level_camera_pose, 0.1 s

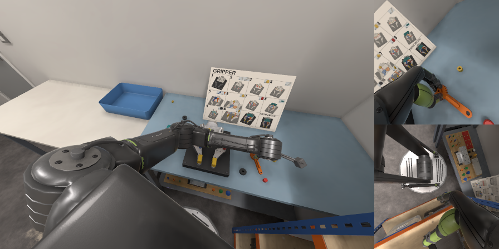R 200 670 -231, 18 76 -63, -23 65 72, 96, tips 15 -12 123, 21 106 124, 4 106 125, -13 107 122, -28 104 102. L 333 550 285, 1 100 0, -53 0 -85, 8, tips 15 -34 124, 24 -57 126, 6 -57 126, -10 -43 56, -22 -42 51. Base. Head 33 49. Camera 1425, 0 76 66, 100 0 0
R550668192518576437477565572096t500500500i500500500m500500500r500500500l500500500 L583638321501600500447500415008t500500500i500500500m500500500r500500500l500500500 B500500500 E500500

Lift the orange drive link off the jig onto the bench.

L583637321501600500447500415014t500503500i500496500m500496500l501501501
